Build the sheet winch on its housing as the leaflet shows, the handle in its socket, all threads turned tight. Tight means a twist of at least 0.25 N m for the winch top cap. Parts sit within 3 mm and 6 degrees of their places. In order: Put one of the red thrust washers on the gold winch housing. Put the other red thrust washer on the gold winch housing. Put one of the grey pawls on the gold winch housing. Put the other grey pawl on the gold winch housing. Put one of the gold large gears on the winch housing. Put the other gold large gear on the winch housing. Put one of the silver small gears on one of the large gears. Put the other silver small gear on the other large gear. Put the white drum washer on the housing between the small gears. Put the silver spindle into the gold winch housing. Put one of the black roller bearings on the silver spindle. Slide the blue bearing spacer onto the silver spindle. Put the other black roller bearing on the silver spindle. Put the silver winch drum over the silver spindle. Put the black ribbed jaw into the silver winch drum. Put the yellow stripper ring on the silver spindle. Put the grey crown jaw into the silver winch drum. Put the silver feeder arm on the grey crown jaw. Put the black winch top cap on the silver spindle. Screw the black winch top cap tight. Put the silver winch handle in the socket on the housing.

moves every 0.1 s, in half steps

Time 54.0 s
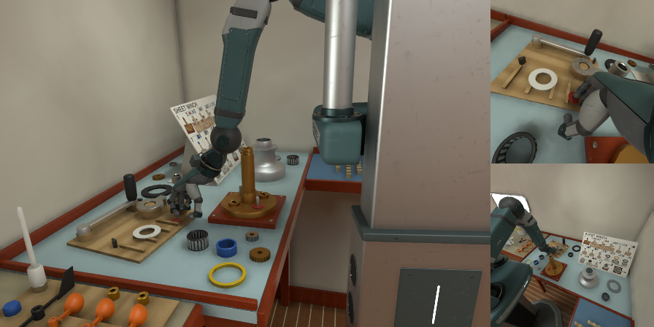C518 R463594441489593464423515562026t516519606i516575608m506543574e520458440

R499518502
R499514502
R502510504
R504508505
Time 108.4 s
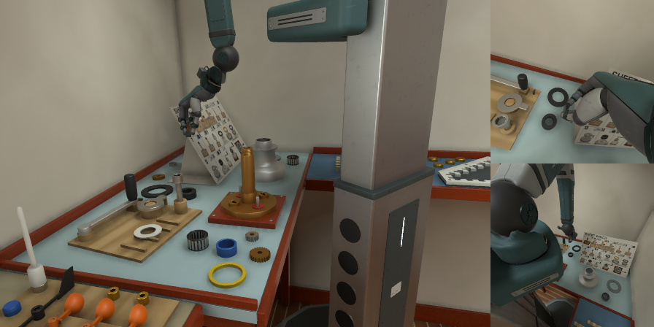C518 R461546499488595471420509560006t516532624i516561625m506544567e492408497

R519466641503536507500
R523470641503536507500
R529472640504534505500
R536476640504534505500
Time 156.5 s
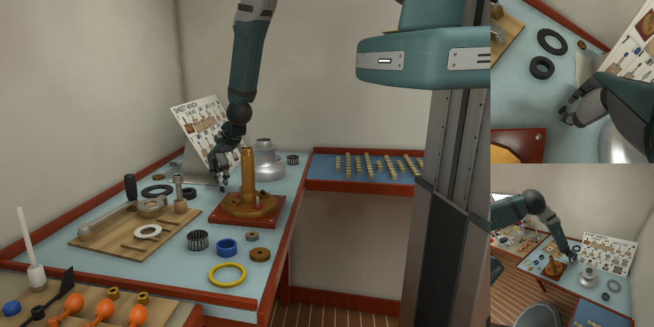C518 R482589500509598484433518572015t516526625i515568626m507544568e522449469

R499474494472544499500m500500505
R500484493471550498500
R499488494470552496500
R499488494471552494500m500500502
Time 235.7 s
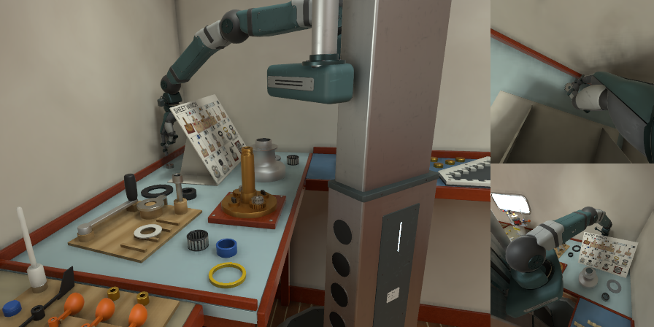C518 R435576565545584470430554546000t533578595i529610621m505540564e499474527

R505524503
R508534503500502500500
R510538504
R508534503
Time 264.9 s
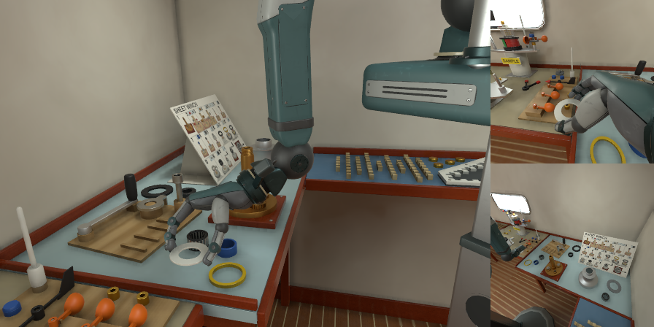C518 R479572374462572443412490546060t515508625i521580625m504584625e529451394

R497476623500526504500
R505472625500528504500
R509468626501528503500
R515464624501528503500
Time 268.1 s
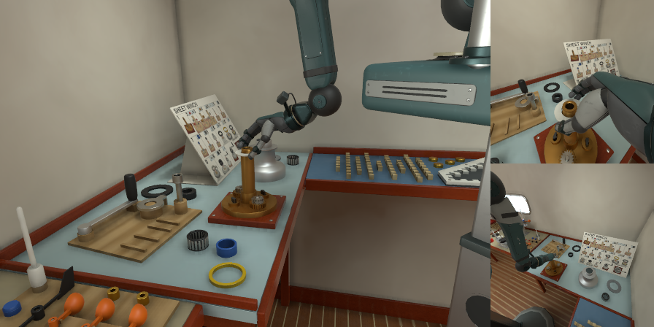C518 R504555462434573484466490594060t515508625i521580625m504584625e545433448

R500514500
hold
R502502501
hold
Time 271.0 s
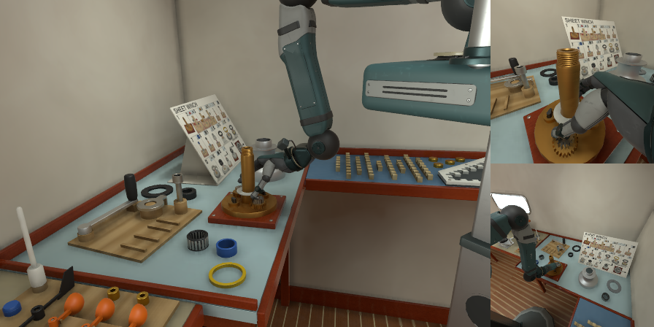C518 R504581462434573484466490594081t516497624i521591626m504595625e536461454

R494470499501498498500m499499500
R489456495504494498500t499502500m500497500
R483446494505492496500t501507500i500495500m500494500
R472430492506490494500t501514500i500489500m501488500
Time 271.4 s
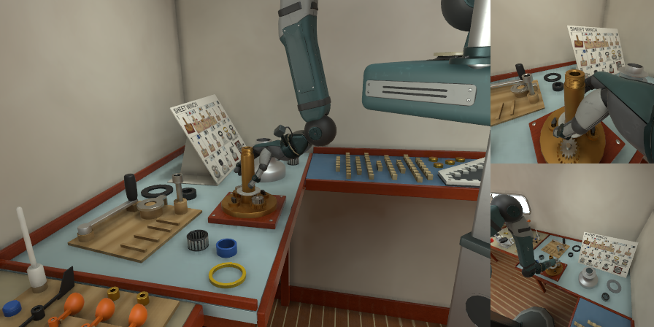C518 R502571461436575483462489592073t514502624i521589626m504590625e538452451

R463414491510486492500t501514500i500489500m500488500
R452400487514482490500t501503500i500499500m500499500
R441394482516476489500t500506500i500497500m500498500
R425404477523470486500t500504500i500497500m500496500
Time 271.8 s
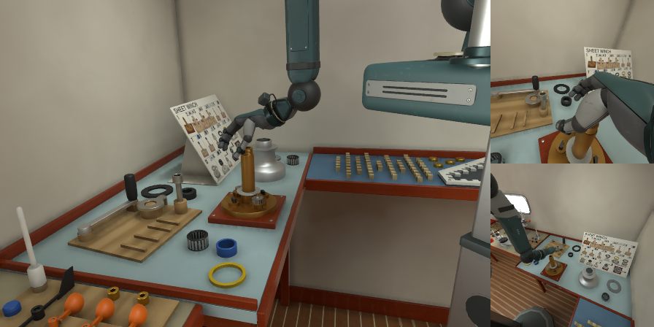C518 R491551458445581482448483584056t515512624i521581626m504583625e544430443

R410420475529464483500m500495500
R399446477531462479500t500501500i500499500m500499500
R397472484531462477500t500505500i500496500m500499500
R405498491527464472500t500501500i500498500
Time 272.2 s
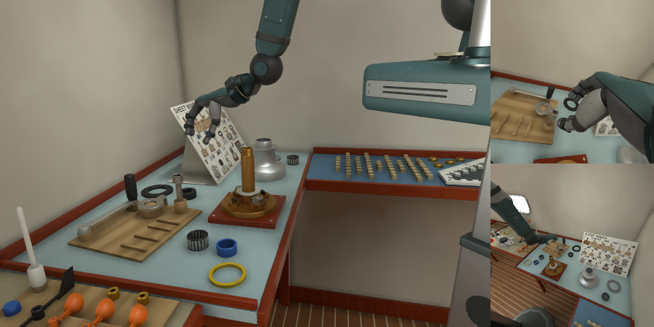C518 R471542455463592489425477562047t515516624i521577626m504580625e548420434

R418516496522466464500t500505500i500496500m500497500
R428532507520468463500t500499500i500502500m500499500
R433544517520470468500t500498500i500502500
R451560533513476471500
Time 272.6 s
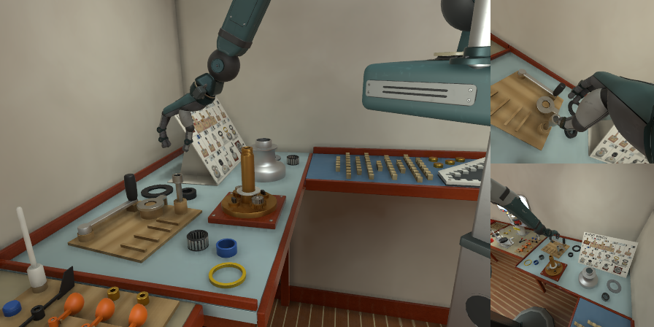C518 R457550458489599497409491540047t515516624i521578626m504578625e542428434

R474566543508486472500
R492558535504492482500
R499542521503496492500
R500522507
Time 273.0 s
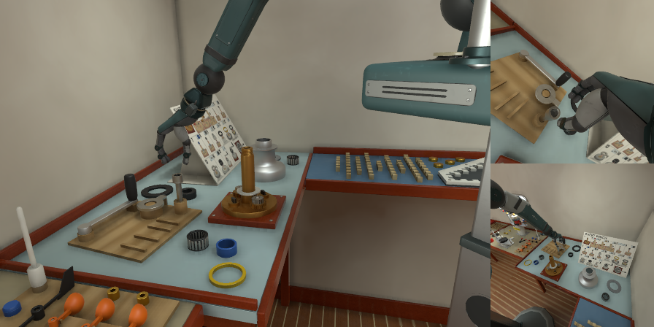C518 R456561464501600500406501535048t515515624i521578626m504578625e536439438

hold
hold
R502500501
hold
hold
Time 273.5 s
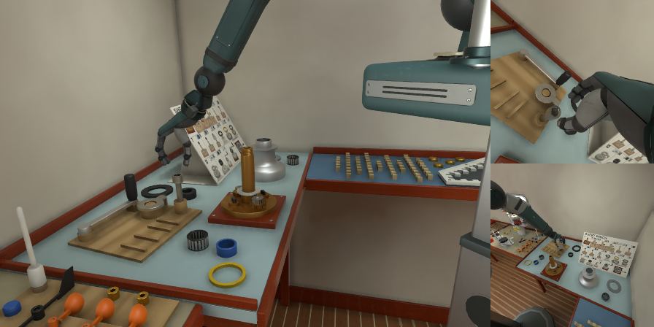C518 R456561464500600500406500535048t515515624i521578626m504578625e536440438

B500500495
B500500481
B500500465
R501500503 B500500459
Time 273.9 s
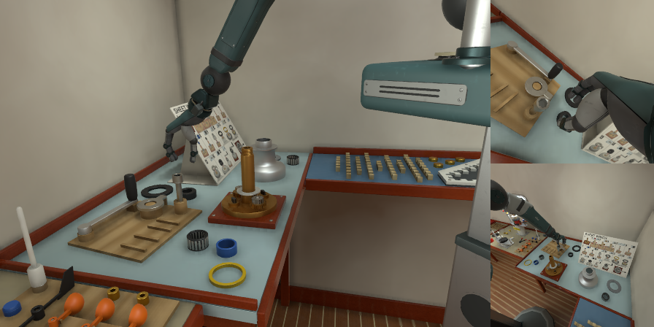C518 R460561474500600500409500541048t515515624i521578626m504578625e538440442

B500500467
B498500484
B489500497
R499498497 B474500502
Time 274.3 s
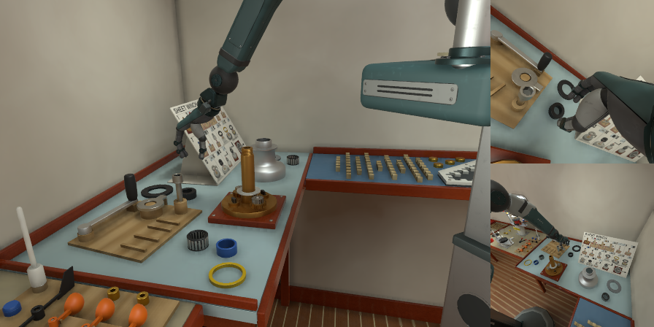C518 R465562479501600499411501545048t515515624i521578626m504578625e542440445

B461500502
B458500501
B465500501
B481500501
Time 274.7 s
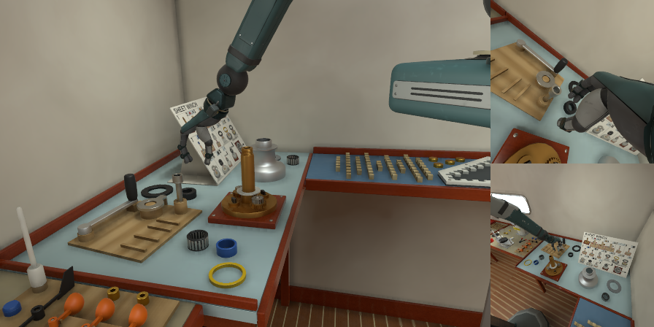C518 R471561463500600500411500545048t515515624i521578626m504578625e548440430

B496500508
B502500522
R498502499 B501500536
B500500537
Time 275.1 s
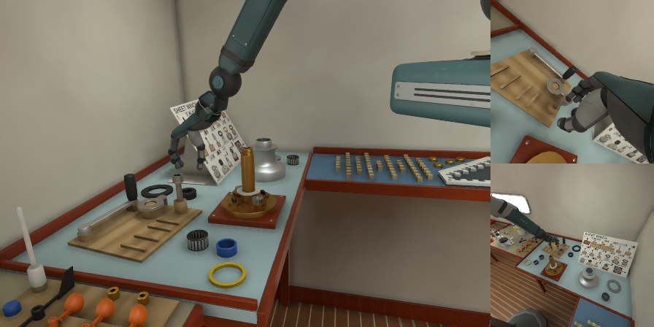C518 R465561453500600500408500538048t515515624i521578626m504578625e545440425

B500500525
B505500508
R500500507500500500500 B518500499
R501500503 B532500498
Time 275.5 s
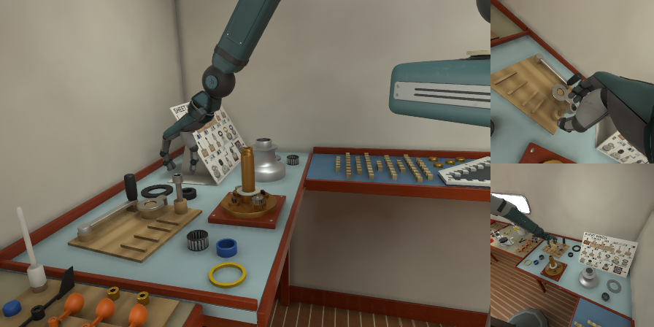C518 R461561452500600500407500536048t515515624i521578626m504578625e542440424

B538500499
B532500499
B517500500
hold
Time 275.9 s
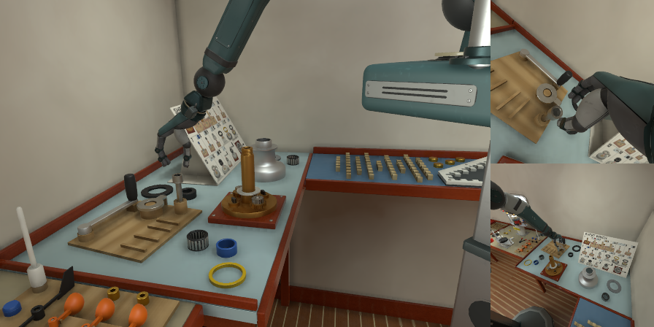C518 R456562463501600500407501536048t515515624i521578626m504578625e536440435

hold
hold
hold
hold
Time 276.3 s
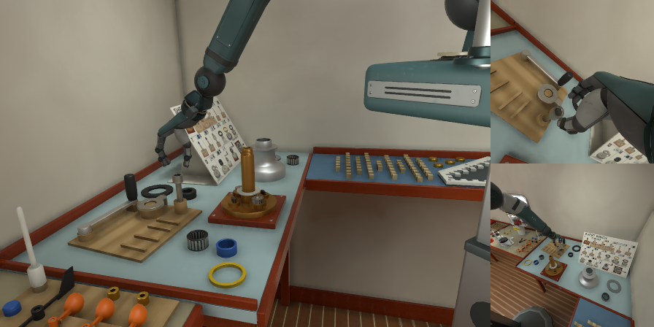C518 R456561462500600500407500536048t515515624i521578626m504578625e536440435

hold
R502514497
R503530495
R501538494500498500500
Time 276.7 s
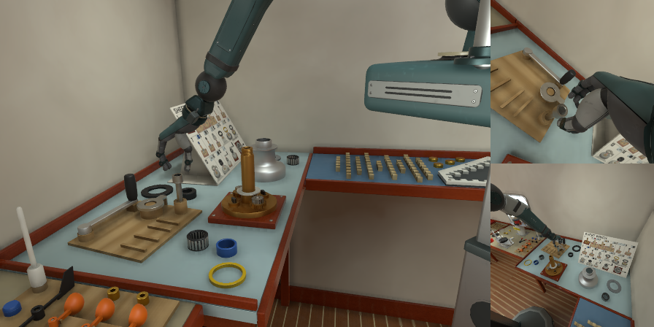C518 R457565461500600500407501536048t515515624i521578626m504578625e536442435

R501536494
R502532497
R503526499
R500514500
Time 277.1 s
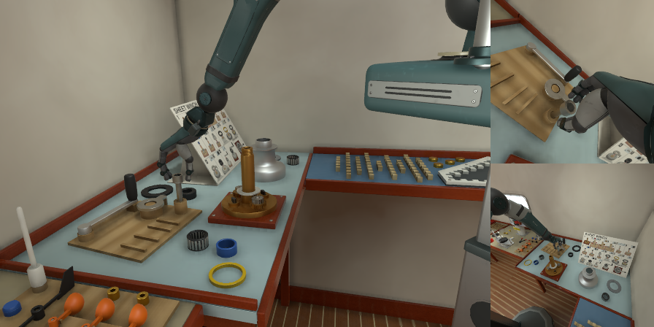C518 R457571460501600500406500535048t515515624i521578626m504578625e534447435

hold
hold
Rt500505500i500494500m500495500
hold
Ri500494500m500495500
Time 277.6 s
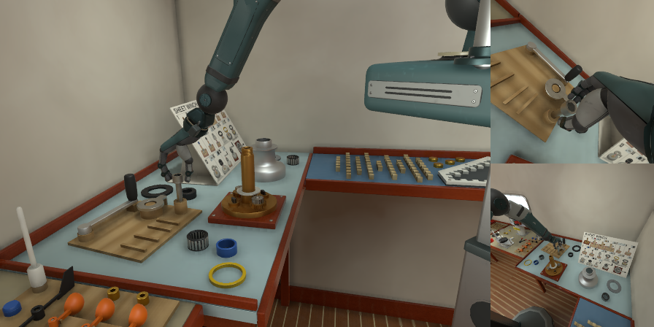C518 R457571460500600500406500535041t515518624i521574626m504575625e534448435

Rt500504500i500494500m500495500
Ri500494500m500495500
Rt500503500i500494500m500495500
Rt500504500i500494500m500495500
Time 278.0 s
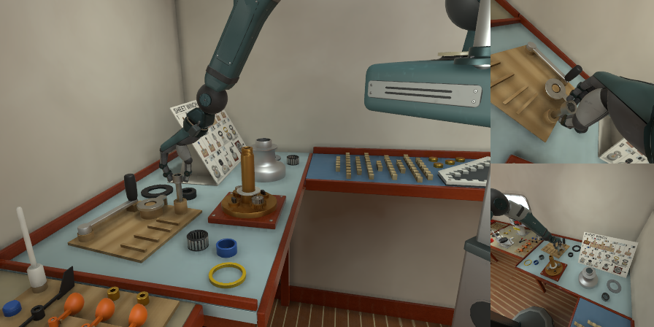C518 R457571460500600500406500535031t515522624i521567626m504569625e534448435

Rt500504500i500494500m500495500
Rt500504500i500494500m500495500
Rt500499500i500499499m500495500
Rm500495500
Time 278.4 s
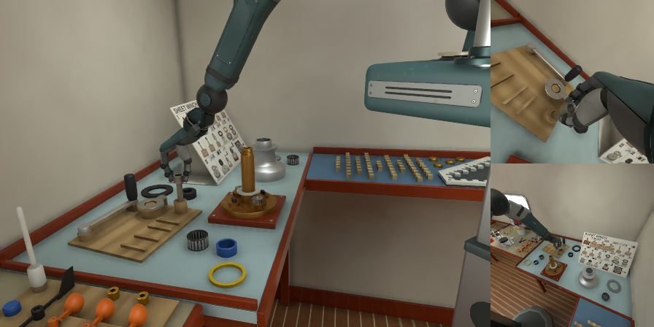C518 R457571460500600500406500535025t515523624i521563626m504563626e534448435

Rt500505499i500494498m500499499
Rt501512498i500491498
Rt501515497i500490498m500499499
Rt501513497m500497499
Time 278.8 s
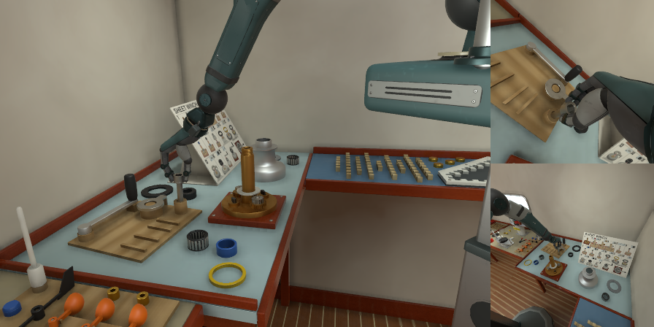C518 R457571460500600500406500535023t515525624i522562626m504563625e534448435

hold
Ri499489497
hold
Rt502512497
R502498501t502513497
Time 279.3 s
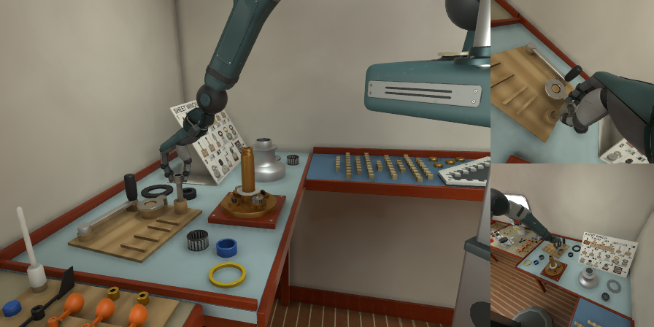C518 R457571460500600500406500535023t515525624i522562626m504563625e534448435

R502484501i499489496m501496498
R502468501t502514497
R502454501t502515497i499488496
R504446500m500496499
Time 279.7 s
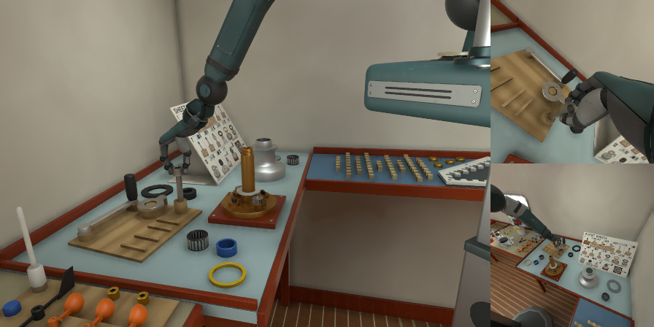C518 R457565460500600500406500535022t515525624i522561626m505562625e535443435

R512442500500502500500t502517496i498488496
R522438502
R543430503501504503500i499487496
R565424505502504504500t503516496m500496498
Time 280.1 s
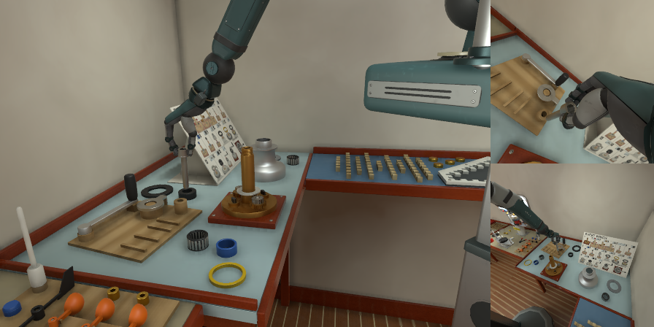C518 R463551461499600500407498537022t515525624i522561626m504562625e541432434

R584416505502506504500
R595408507501508503500
R602404506501510503500
R606410507500510500500
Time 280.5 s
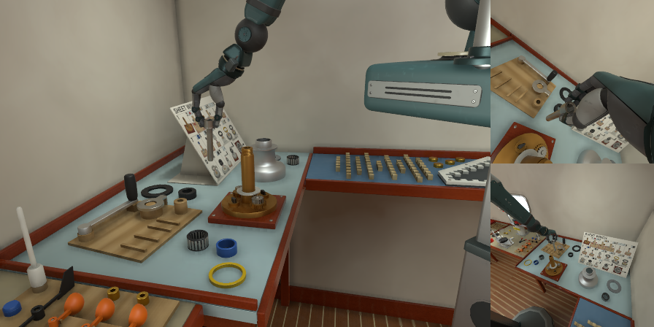C518 R483533462495600502410495542022t515525624i522561626m504562625e557412431

R609424506498510496500
R606444507497512493500
R582474504497508493500
R552496504497506493500
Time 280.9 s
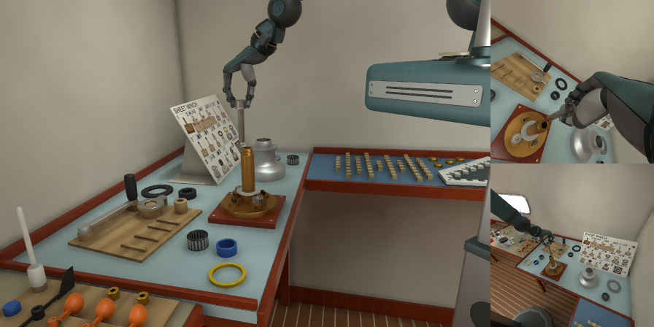C518 R502524462499600501412498548022t515525624i522561626m504562625e574400426

R524506503
hold
R503500502
hold
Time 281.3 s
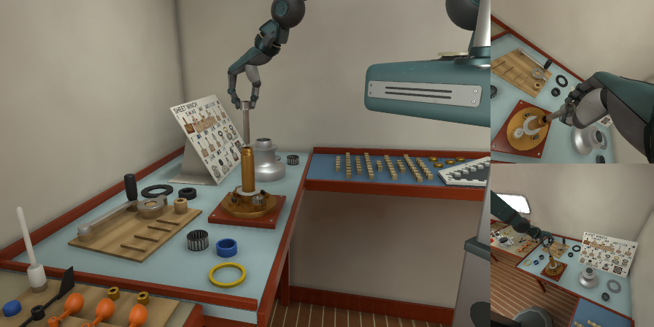C518 R504524462500600500413500549022t516525624i522561626m504562625e575400426

hold
hold
R501504498
R501510498
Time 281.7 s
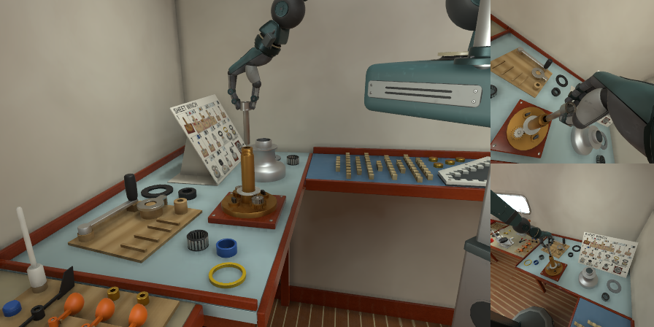C518 R504525462500600500413500549022t516525624i522561626m504562625e575400426

R499514497
R498512499t502517496i498486495m500497500
R500510500
R502506501
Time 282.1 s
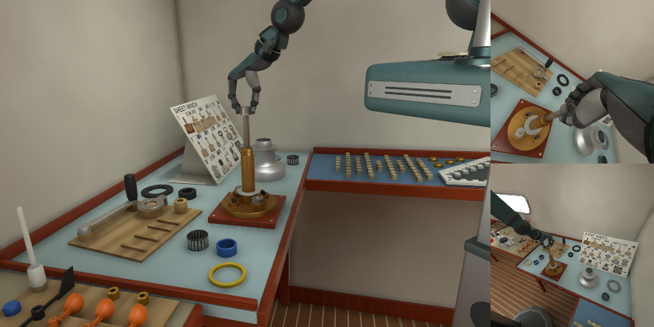C518 R504528462500600500413500549022t515525625i521561626m504562626e573401428

hold
R500500500
hold
hold
R500510500
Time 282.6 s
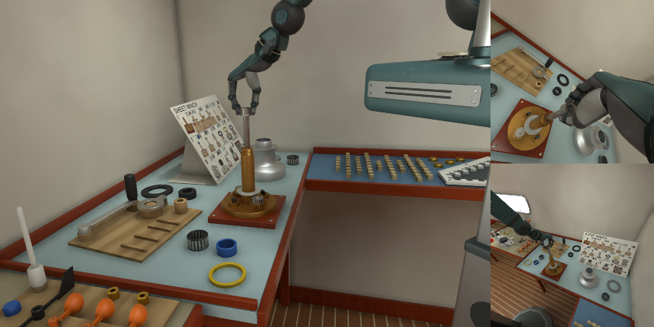C518 R504528462500600500413500549022t515525625i521561626m504562626e572401428

R501526498
R501544498
R500554500
R502558501
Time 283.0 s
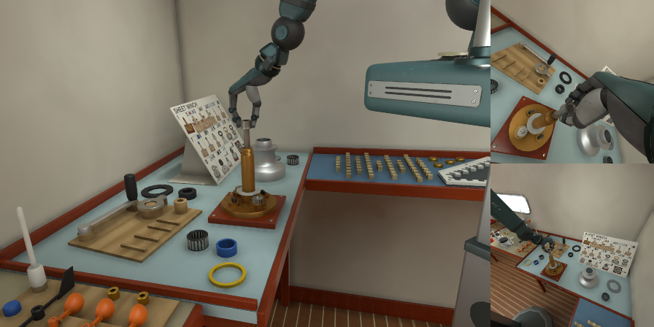C518 R504538462500600500413500549022t515525625i521561626m504562626e566406431

R503556499
R503548499
R500538500
R502528501
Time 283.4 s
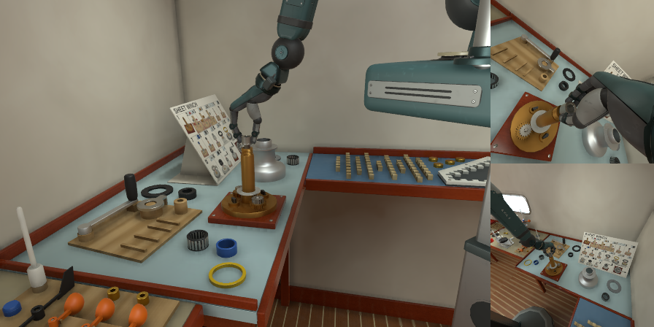C518 R504548462500600500413500549022t516525625i521561626m504562626e559412435

R503520499
R503510499
hold
hold
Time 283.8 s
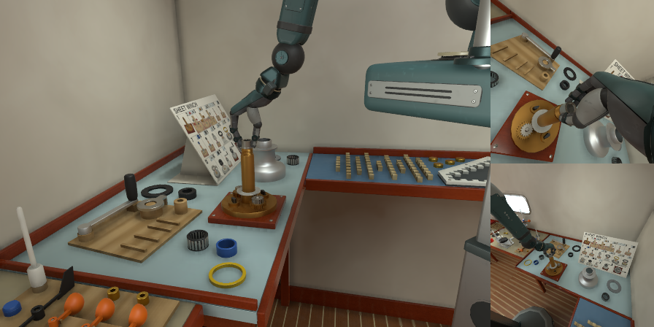C518 R504549462500600500413500549022t516525625i521561626m504562626e557414436

Rt501512497i499489496m500498499
Rt500504499i500496499m500499500
Rt500499500i500501500m500501500
Rt500497500i500503500m500503500
Rt500495500i500505500m500505500
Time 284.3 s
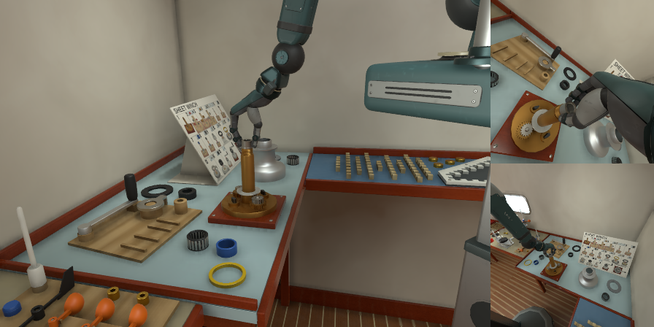C518 R504549462500600500413500549026t516523625i521564626m504564626e557414436

R500500500t500489500i500515499m500512499
Rt499495500i500513499
Rt499499500i500507499
R500500500i500500499
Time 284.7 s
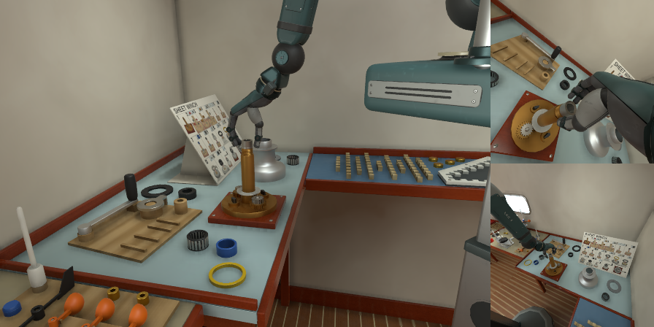C518 R504550462500600500413500549045t515516625i521577625m504575625e557414436

Ri500498500
R500498500t500501500
R500482500502498501500
R498468496503496499500t500494500i500506500m500506500
R494462487507488500500t500489500i500512500m500511500
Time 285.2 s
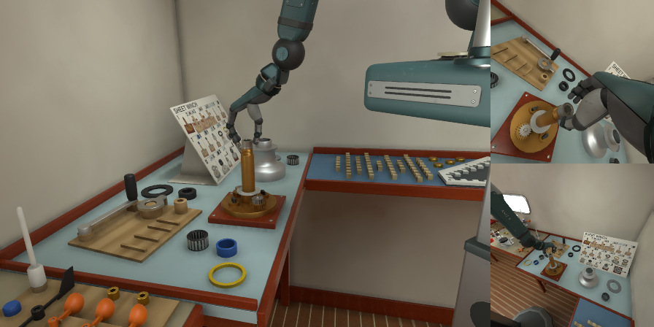C518 R504546462500600501412500548045t515517625i521577625m504577625e559412435

R488466478513478498500i500510500
R475482461521464501500
R465502443527456502500
R456528426529450506500
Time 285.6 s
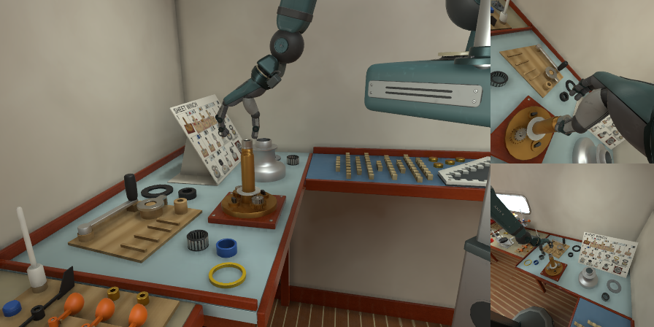C518 R499542455498599514404494526064t515507625i521586625m504586625e559410430

R450550417529448506500
R445572410529448506500
R445586407528448503500
R448596409529448502500
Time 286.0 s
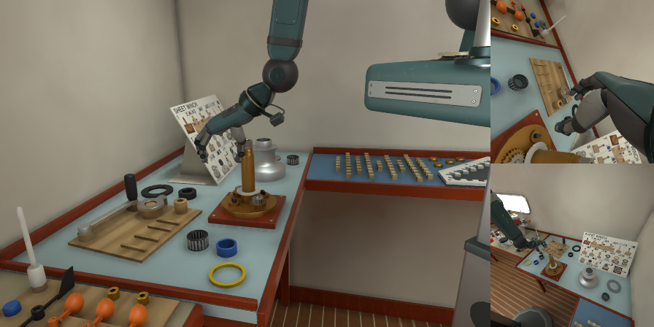C518 R488556438486594532401490487065t515507625i521586625m504586625e544423424

R453602412531450503500
R458602415531452503500
R463598423529454502500
R473578441523464500500
